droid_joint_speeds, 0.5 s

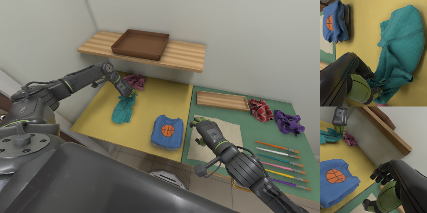R joints 13 41 -51 144 5 -64 37, 336 -44 193, 30 22 -93, 75 55 37, 48, tips 15 15 124, 21 78 126, 4 78 125, -13 79 122, -28 81 110. L joints 48 59 -59 74 96 -67 -129, 507 398 90, 53 10 -84, 47 80 39, 2, tips 17 -29 124, 19 -46 124, 4 -46 125, -13 -47 122, -28 -90 109. Torso joints 460. Base. Head 20 55. Camera 90 26 679, 54 20 -82, 34 -94 0

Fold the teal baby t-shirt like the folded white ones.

[0.00, 0.00, 0.00, 0.00, 0.00, 0.00, 0.00, 0.50, 0.000, 0.000, 0.000, 0.000, 0.000, 0.000, 0.000, 0.000, 0.000, 0.000, 0.000, 0.000, 0.000, 0.000, 0.000, -0.02, -0.09, 0.02, -0.18, 0.05, 0.01, -0.11, 1.00, 0.000, 0.000, 0.000, 0.000, 0.000, 0.000, 0.000, 0.000, 0.000, 0.000, 0.000, 0.000, 0.000, 0.000, 0.000, 0.000, 0.000, 0.000, 0.000, 0.00, 0.00]
